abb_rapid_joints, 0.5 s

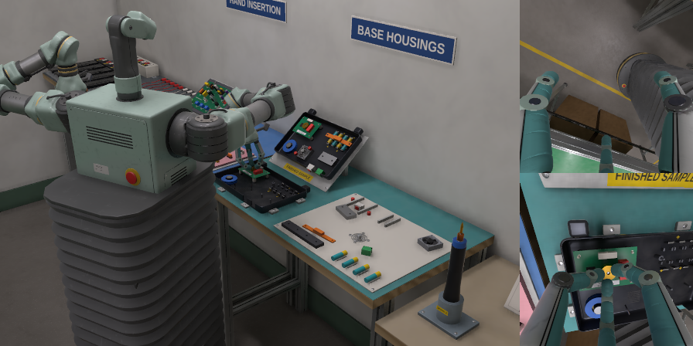R joints 89 5 -107 69 -121 99 2, 557 -36 827, 2 -19 -98, -85 -53 9, 11, tips 0 -11 143, 17 7 147, -9 7 144. L joints 113 96 -79 138 -127 151 -71, 219 423 1040, 0 0 -100, 56 -83 0, 142, tips 0 82 147, 71 -41 147, -71 -41 147. Torso joints 329. Base. Camera -1077 -987 1711, 78 44 -44, 48 -88 -2
T_ROB_R: MoveAbsJ [88.7,5.2,-107.0,69.3,-121.3,99.4,2.0], vmax, fine, tool0;
T_ROB_R: g_MoveTo 11.2;
T_ROB_R: Set_thumb [0.0,-11.5,143.3];
T_ROB_R: Set_index [16.8,6.5,146.5];
T_ROB_R: Set_middle [-9.1,6.8,144.5];
T_ROB_L: MoveAbsJ [113.3,96.3,-79.0,138.4,-127.3,150.8,-71.1], vmax, fine, tool0;
T_ROB_L: g_MoveTo 142.1;
T_ROB_L: Set_thumb [0.0,82.0,146.6];
T_ROB_L: Set_index [71.1,-41.0,146.5];
T_ROB_L: Set_middle [-71.1,-41.0,146.5];
Set_torso [329.3];
Set_base [0.0,0.0,0.0];

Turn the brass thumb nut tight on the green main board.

T_ROB_R: MoveAbsJ [88.2,4.9,-106.7,67.5,-121.1,100.4,5.3], vmax, fine, tool0;
T_ROB_R: g_MoveTo 1.0;
T_ROB_R: Set_thumb [0.0,-2.9,138.4];
T_ROB_R: Set_index [-4.8,-3.6,133.7];
T_ROB_R: Set_middle [5.3,-3.4,134.1];
T_ROB_L: MoveAbsJ [113.4,96.1,-78.9,138.5,-127.3,150.9,-70.8], vmax, fine, tool0;
